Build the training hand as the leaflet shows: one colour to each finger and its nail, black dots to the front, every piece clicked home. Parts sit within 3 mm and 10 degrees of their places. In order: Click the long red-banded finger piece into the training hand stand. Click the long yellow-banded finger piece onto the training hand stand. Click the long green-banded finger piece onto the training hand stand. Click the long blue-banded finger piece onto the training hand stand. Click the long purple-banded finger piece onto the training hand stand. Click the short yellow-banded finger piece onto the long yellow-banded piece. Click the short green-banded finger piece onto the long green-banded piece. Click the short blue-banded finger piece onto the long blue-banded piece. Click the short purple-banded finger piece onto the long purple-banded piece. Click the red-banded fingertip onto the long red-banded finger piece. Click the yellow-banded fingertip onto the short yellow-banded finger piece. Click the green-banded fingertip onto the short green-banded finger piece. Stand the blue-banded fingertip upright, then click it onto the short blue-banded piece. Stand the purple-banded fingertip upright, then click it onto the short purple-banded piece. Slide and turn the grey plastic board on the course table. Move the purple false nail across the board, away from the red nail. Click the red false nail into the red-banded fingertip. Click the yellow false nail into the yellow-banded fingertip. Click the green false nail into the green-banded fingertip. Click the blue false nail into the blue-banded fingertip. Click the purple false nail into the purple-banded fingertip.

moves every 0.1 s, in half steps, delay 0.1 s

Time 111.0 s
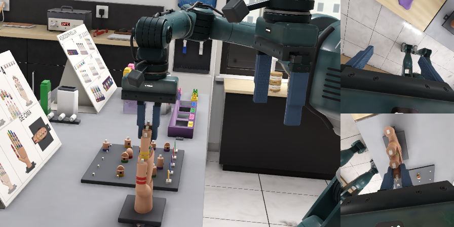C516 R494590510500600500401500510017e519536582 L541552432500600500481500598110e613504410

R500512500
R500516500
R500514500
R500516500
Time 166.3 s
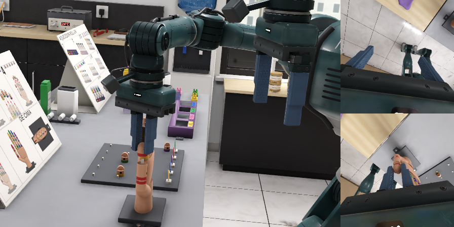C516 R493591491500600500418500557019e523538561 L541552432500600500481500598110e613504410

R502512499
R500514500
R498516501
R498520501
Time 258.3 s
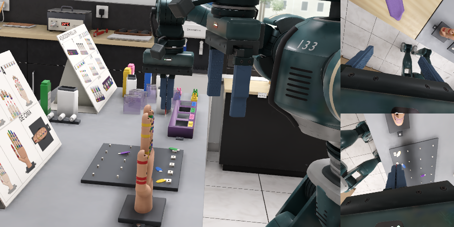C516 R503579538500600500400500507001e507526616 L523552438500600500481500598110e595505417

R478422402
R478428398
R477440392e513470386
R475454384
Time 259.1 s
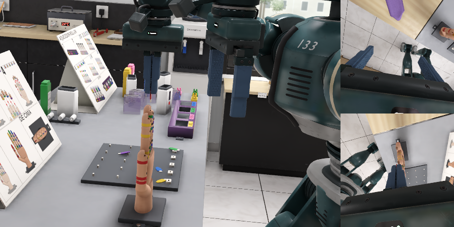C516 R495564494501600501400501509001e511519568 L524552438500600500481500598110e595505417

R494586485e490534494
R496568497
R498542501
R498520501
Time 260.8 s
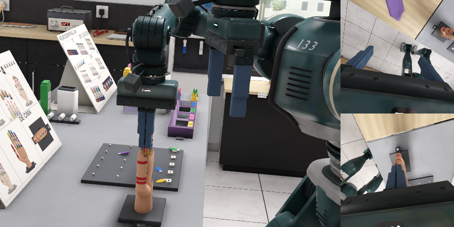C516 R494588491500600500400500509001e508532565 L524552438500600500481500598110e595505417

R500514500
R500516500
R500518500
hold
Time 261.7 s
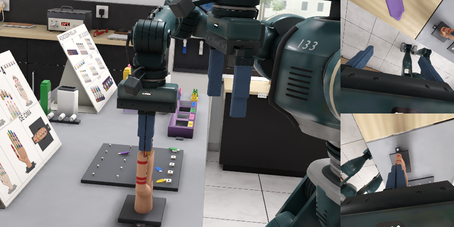C516 R494589491500600500400500509001e508532565 L524552438500600500481500598110e595505417

hold
hold
R500498500500500500521
hold
hold
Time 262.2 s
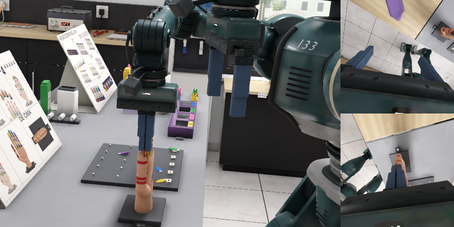C516 R494589491500600500400500509005e508532565 L523552438500600500481500598110e595505417

hold
R500496500
R500472500e506480499
R501442502e509466500
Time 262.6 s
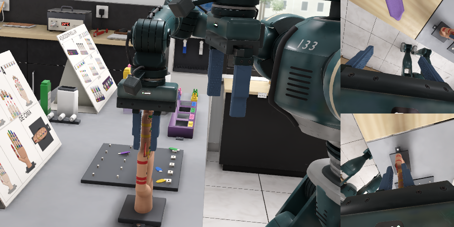C516 R494589491500600500400500509022e508532565 L523552438500600500481500598110e595505417

R501416506500504500500e511458503
R501402518500508500500e511452512
R505416550500516500500e502452545
R510442584500526500500e490462585
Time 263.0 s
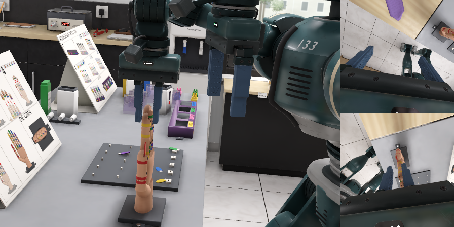C516 R494572493500600500401500512022e510523566 L524552438500600500481500598110e595505417

R515486606500532500500e483480610
R515522610499536498500e485494613
R515552606501540497500
R515570601502544499500
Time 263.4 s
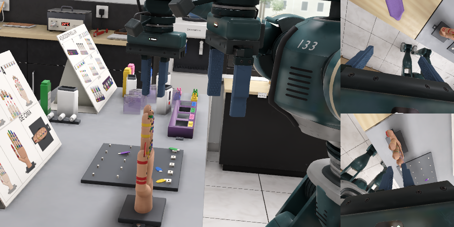C516 R497567513499600499406500533022e507518587 L524552438500600501481499598110e595505417

R514584593502544499500
R513590582502542499500e501530577
R512598571502540499500e502532565
R510604560500536500500e500540555
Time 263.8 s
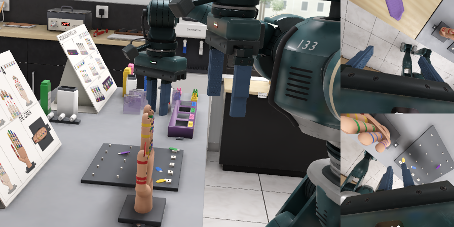C516 R499584533499600500421500561022e506523607 L524552438500600501481499598110e595505417

R508610548500532500500e497546540
R506612536501528497500e494548522
R503602521502518499500
R501590511500508500500
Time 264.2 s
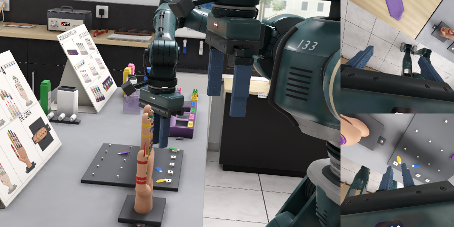C516 R500607543500600500438500579022e505533616 L524552438500600500481500598110e595505417

R502568504
R501548502
R500524500
hold
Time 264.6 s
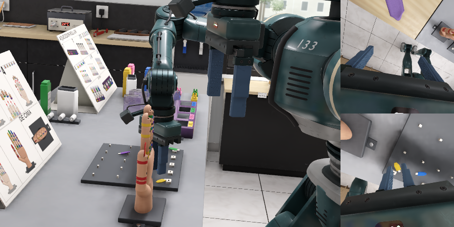C516 R501623545501600500441500581022e504542615 L524552438500600500481500598110e595505417

hold
hold
hold
R501512497
R501524497
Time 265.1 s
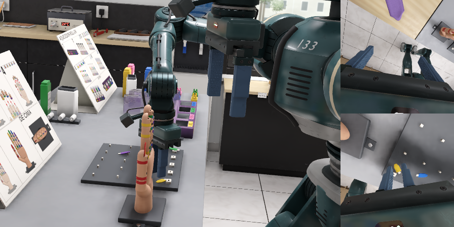C516 R500624545500600500441500581022e504541615 L524552438500600500481500598110e595505417

R502526499
R501520502
R500512500
R500504500
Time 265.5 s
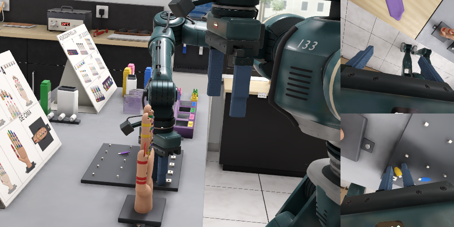C516 R501628544500600500441500581022e503544614 L524552438500600500481500598110e595505417

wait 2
R500502500500500500497
hold
R500504500500500500497
hold
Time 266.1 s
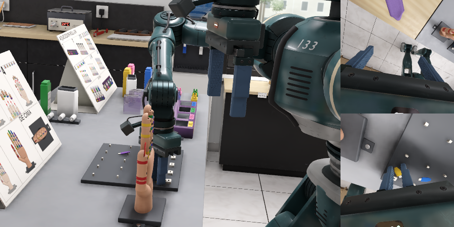C516 R501628544500600500441500581019e503544614 L524552438500600500481500598110e595505417

R500502500500500500497
Re500494496
R500502500500500500497
hold
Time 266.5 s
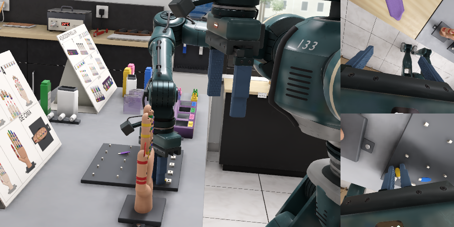C516 R501628544500600500441500581014e503544613 L524552438500600500481500598110e595505417

R500502500500500500497
R500502500502500499497
R496492505500492500497
R489472513498480501497
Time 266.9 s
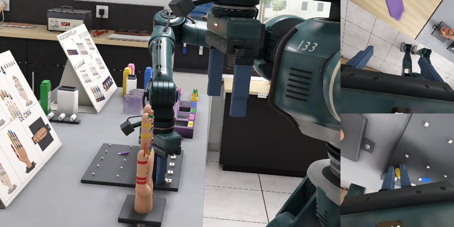C516 R501628544500600500441500581013e503543613 L524552438500600500481500598110e595506417

R481460524496462502500
R474466532493438504497
R471480534491420505500e521490550
R471488534491414505500e521494546
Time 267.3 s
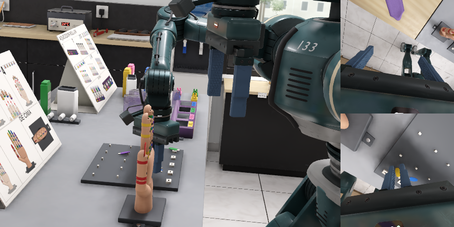C516 R497622549499600497421501561013e506541620 L524552438500600501481500598110e595506417

R475490530491416505500e519498540
R479492528492416502500
R479494528491414500500
R480496529489414497500
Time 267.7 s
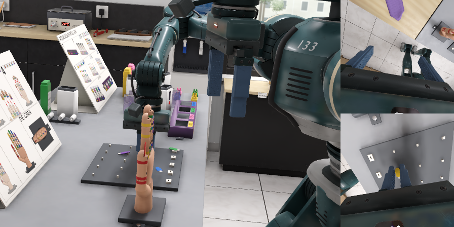C516 R491620555499600490400500504013e510540630 L524552438500600500481500598110e595505417

R481496528489414497500
R481498528491414496500e506508511
R481498531493414495500
R480500534493414492500
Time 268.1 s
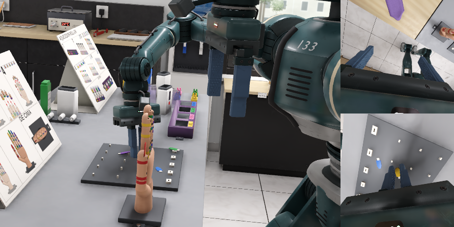C516 R487619561510599486417500444013e512543635 L524552438500600500481500598110e595505417

R477504538493414492500
R475506541493414492500e489510483
R475514541496426493500
R478524535499448494500
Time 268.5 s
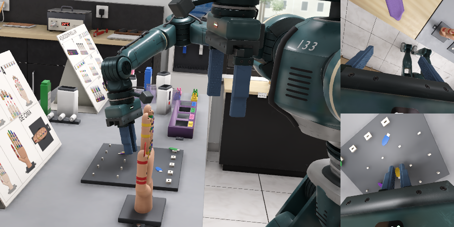C516 R482619569523597492466500406013e511546633 L523552438500600500481500598110e595505417

R486526524501470497500
hold
hold
R500500500500500500500
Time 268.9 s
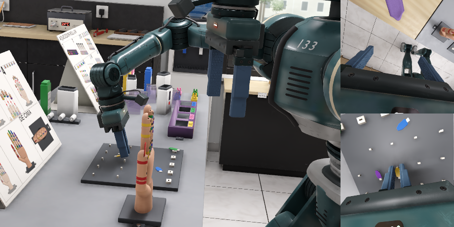C516 R479623575527596498492501400013e510548631 L523552438500600500481500598110e595505417

hold
R500500500
R500504500499500503500
R500510500
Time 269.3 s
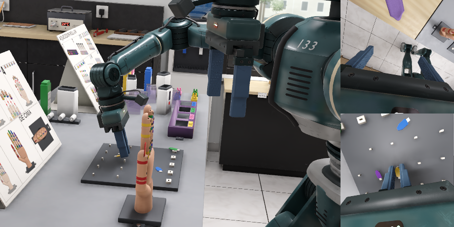C516 R479623575527596498492501400013e510548631 L523552438500600500481500598110e595505417

R501514502500500504500
R501514502
R501510502
hold
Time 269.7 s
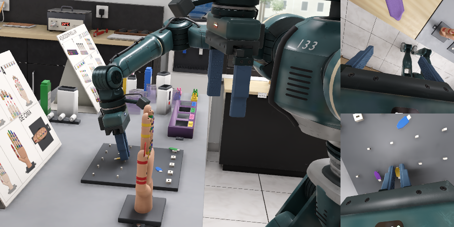C516 R479626575524597498492500400013e510549632 L524552438500600500481500598110e595505417

hold
hold
R500498500500500500510
hold
hold
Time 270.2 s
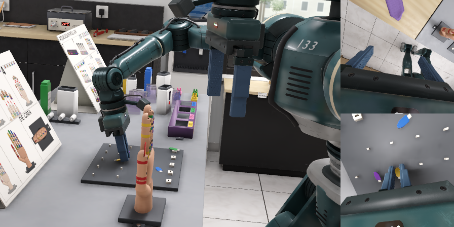C516 R479626575524597498492500400018e510550632 L524552438500600500481500598110e595505417

hold
R500494500499508498500
R501480497499522498500
R503476496500544496500e509486513
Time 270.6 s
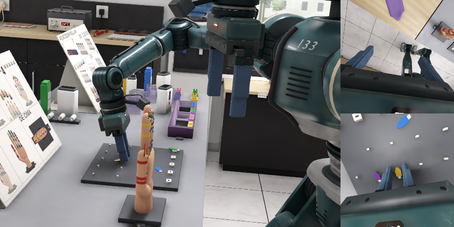C516 R479626575525597497490500401023e511549632 L524552438500600500481500598110e595505417

R503484494499570494500e515492524
R501494493497586495500e522496531
R501498493496590493500
R501498493494590494500
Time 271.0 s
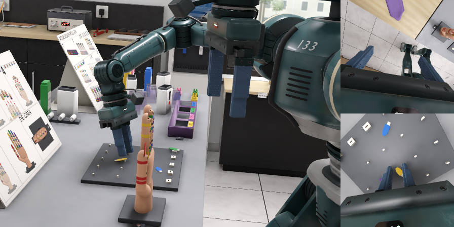C516 R479622574524596484446500416023e514548637 L523552438500600501481500598110e595505417

R499500494494592497500
R497500495494592497500e532496537
R495500496494590497500
R494500497493590499500
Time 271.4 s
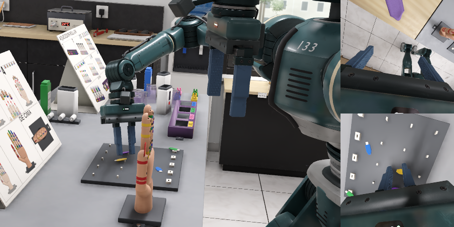C516 R479622573511594468405500468023e520548645 L524552438500600500481500598110e595505417

R495502498493592499500
R493500499492590502500e522490520
R494500501493586504500
R495500503493584504500e515520515
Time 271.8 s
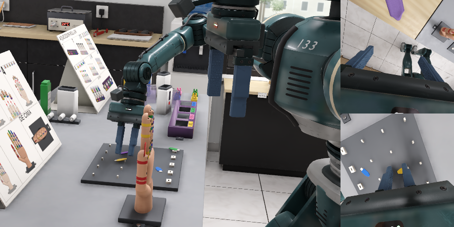C516 R478622572486592463406499533023e526547651 L524552438500600500481500598110e595505417

R495502503495586503500e512546509 Le500506500
R495502507496588505500
R493500508498592508500
R493502508498590508500
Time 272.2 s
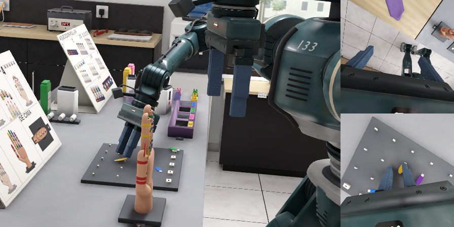C516 R477623573464590475443500582023e528553652 L523552438500600500481500598110e595506417

R496506509498588508500
R497510511499576507500
R494518506500544504500
R494522501
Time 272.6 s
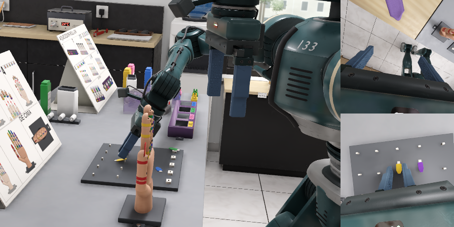C516 R476624575451587501502500600023e521558645 L524552438500600500481500598110e595506417

R496516502
hold
R500502500500500500500
hold
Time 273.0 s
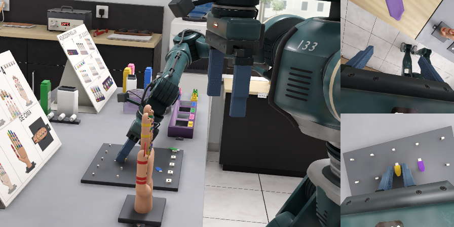C516 R475627575450587504508500600023e520559644 L524552438500600500481500598110e595506417

hold
R500500500500500500497
hold
R500500500500500500497
hold
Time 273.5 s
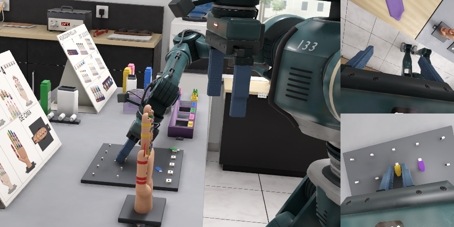C516 R475627575450587504508500600020e519560643 L524552438500600500481500598110e595506417

R500500500500500500497
hold
R500500500500500500497
hold
R504494500500500496497
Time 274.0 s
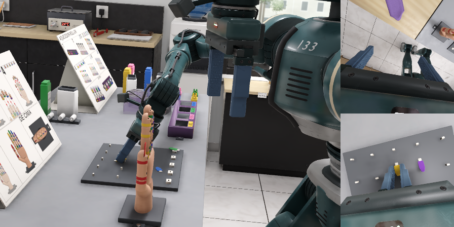C516 R475627575450587504508500600014e519560643 L524552438500600500481500598110e595506417

R518480499499500485497
R535470497496500468497
R552474494495500446497
R563484495495500428497
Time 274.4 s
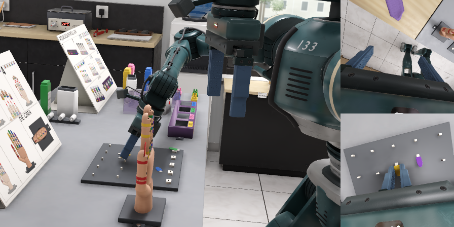C516 R479623575461592503508500600014e520557644 L524552438500600500481500598110e595506417

R567488493492500420500
R566488491491502418497
R566490491491500418500e476508470
R567492493491500418500
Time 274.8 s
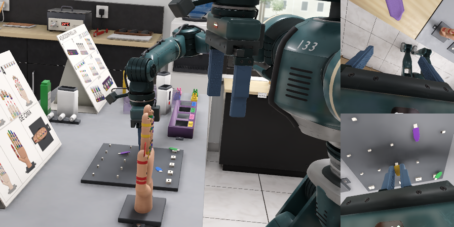C516 R492620574515599499508500600014e517556641 L524552438500600500481500598110e595506417

R570494494492500420500
R564502492494500430500
R543516495497500458500
R521522497499500482500
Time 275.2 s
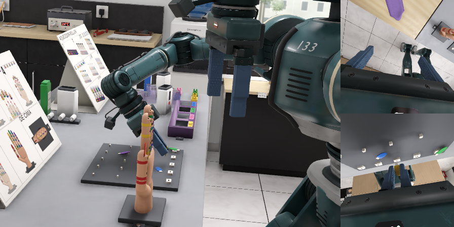C516 R507620572566575495508500600014e513562635 L524552438500600500481500598110e595506417

R507516501
hold
R500502500
hold
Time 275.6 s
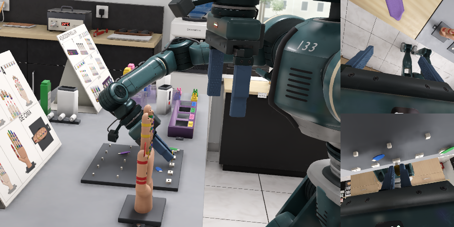C516 R509623572572570494508500600014e513565634 L524552438500600500481500598110e595506417

hold
R501500502
R501502502
R501504502
R500506500
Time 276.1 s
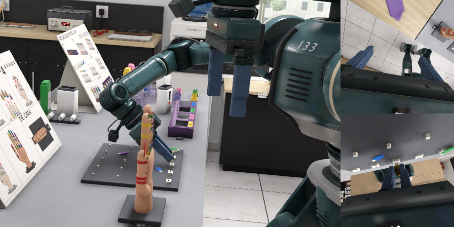C516 R509623572572570494508500600014e513565634 L524552438500600500481500598110e595506417

R500506500
R500506500
hold
hold
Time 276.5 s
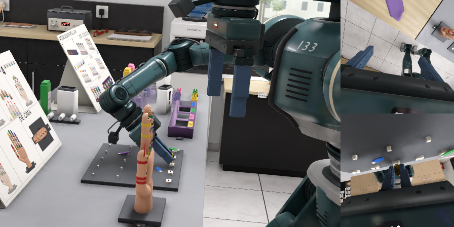C516 R509624572572570495508500600014e513565634 L524552438500600500481500598110e595506417

hold
R500502500
R500504500
hold
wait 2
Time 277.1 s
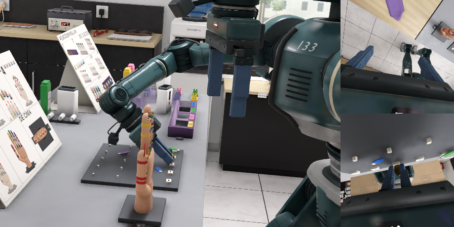C516 R509625572572570495508500600014e513565634 L524552438500600500481500598110e595506417

R500500500500500500510
hold
hold
hold
R500486500
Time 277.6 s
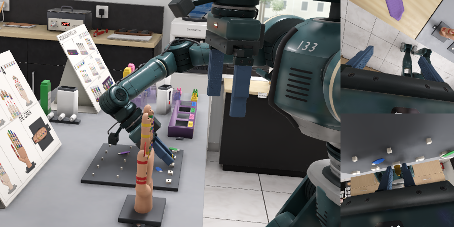C516 R509625572572570495508500600024e513565634 L524552438500600500481500598110e595506417

R500462500499496503500
R499456503499482510500
R499472507500460521500
R499490507498444529500e487476484
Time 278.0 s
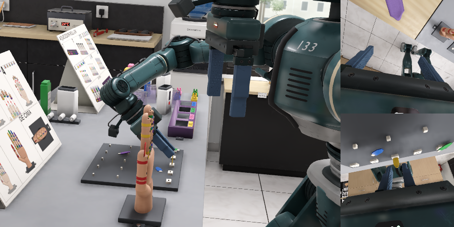C516 R509619573569572498502501600024e513563634 L524552438500600500481500598110e595506417

R497496506494438531500e488474486
R497498506491438530500
R496500505488438527500
R496498502482438526500
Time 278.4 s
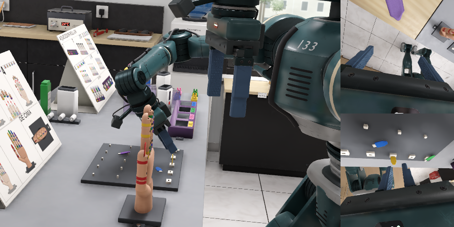C516 R509617574548586521460500592024e511558632 L524552438500600500481500598110e595506417

R497498499479438525500
R499500498479440523500
R498500496477440520500
R500500496473440517500e524488535
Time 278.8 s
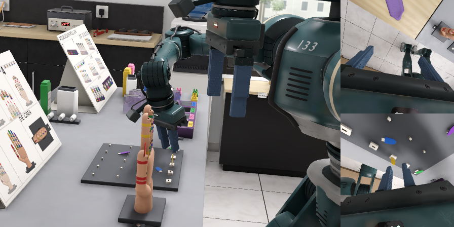C516 R508617574520595524423500564024e513556635 L524552438500600500481500598110e595506417

R503500494471438514500
R507504492471442509500
R509510491475450505500
R506508494481464503500
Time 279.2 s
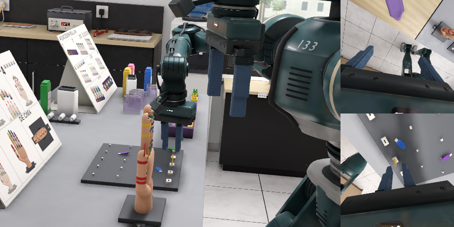C516 R509617573502600508403500525024e518555643 L524552438500600500481500598110e595505417

R504504498492482502500
hold
hold
hold
